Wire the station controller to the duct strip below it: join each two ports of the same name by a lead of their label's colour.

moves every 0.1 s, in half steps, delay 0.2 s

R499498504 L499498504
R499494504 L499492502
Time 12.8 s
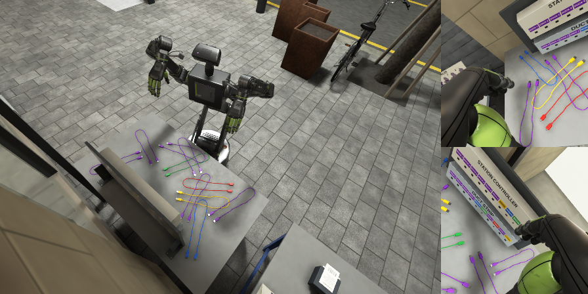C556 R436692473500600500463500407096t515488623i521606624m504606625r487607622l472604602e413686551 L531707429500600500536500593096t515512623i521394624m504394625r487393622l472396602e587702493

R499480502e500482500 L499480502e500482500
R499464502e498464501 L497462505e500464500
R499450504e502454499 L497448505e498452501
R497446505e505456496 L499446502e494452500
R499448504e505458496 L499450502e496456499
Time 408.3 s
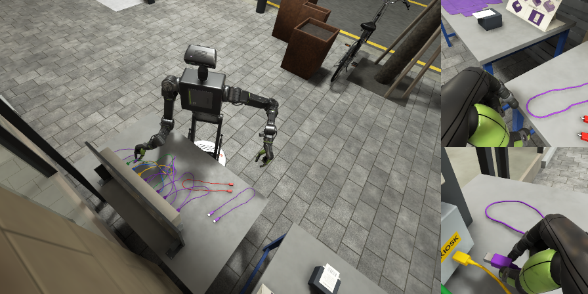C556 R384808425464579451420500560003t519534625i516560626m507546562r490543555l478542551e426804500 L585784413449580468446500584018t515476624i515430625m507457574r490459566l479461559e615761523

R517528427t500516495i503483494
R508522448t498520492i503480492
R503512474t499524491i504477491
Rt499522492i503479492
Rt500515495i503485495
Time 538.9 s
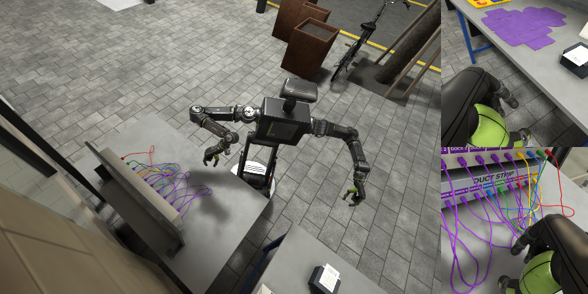C556 R506768398497594466400500509019t516523624i515570625m506544574r490540566l478539559e483734467 L714784352449580467446500584018t515476624i515430625m507457574r490459566l479461559e743761463

hold
R498500499
hold
hold
hold
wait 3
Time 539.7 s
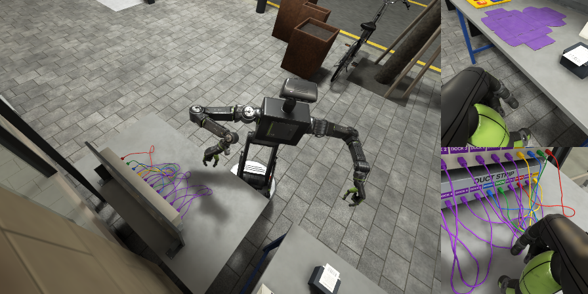C556 R506768397497594466400500509019t516523624i515570625m506544574r490540566l478539559e483734467 L714784352449580467446500584018t515476624i515430625m507457574r490459566l479461559e743761463

hold
hold
hold
hold
hold
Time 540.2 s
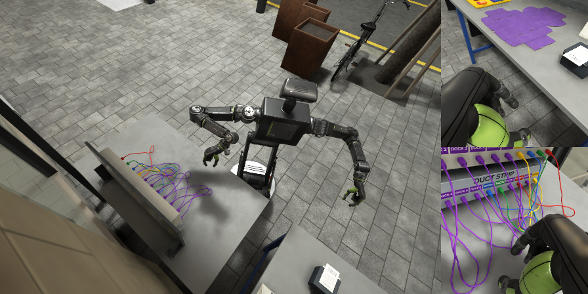C556 R506768397497594466400500509019t516523624i515570625m506544574r490540566l478539559e483734467 L714784352449580467446500584018t515476624i515430625m507457574r490459566l479461559e743761463

done
